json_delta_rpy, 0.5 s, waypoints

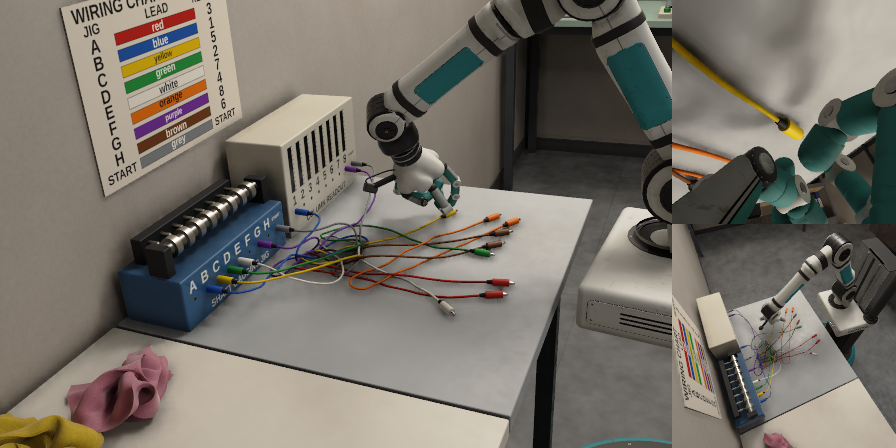R 504 -18 34, -18 -46 -87, -32 -81 50, 35, tips 0 28 100, 26 -8 108, 15 20 146, -15 20 147, -26 -9 108. Camera -70 1227 666, 50 -75 -43, -85 -52 -8

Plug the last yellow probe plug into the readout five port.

{"arm": {"position": {"x": -1.8, "y": -1.8, "z": -11.7}, "rotation": {"roll": -0.5, "pitch": 0.2, "yaw": -0.4}, "grip": 0.23, "thumb": {"thumb_x": 0.0, "thumb_y": 0.1, "thumb_z": -0.1}, "index": {"index_x": 0.1, "index_y": -0.1, "index_z": 0.2}, "middle": {"middle_x": 0.7, "middle_y": 0.1, "middle_z": 0.0}, "ring": {"ring_x": 0.1, "ring_y": -0.1, "ring_z": 0.0}, "little": {"little_x": 0.2, "little_y": 0.1, "little_z": 0.6}}}
